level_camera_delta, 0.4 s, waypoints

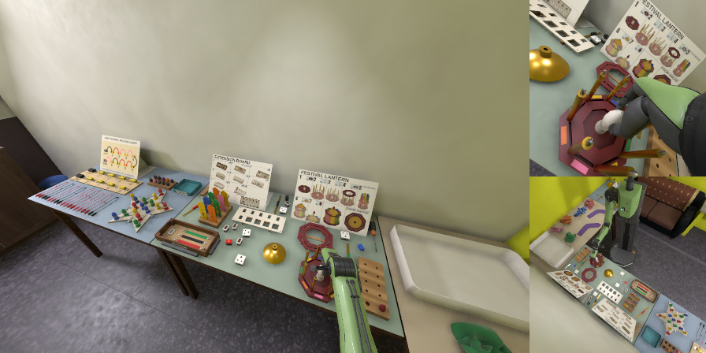R 244 736 383, 0 100 0, 22 0 98, 16, tips 14 26 124, 15 68 126, 7 45 69, -10 42 62. Base. Camera 1609, 0 58 82, 100 0 0

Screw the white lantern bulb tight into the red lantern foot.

R500500500500500500506t492497499i507502500m500500500r500500500 B500500500
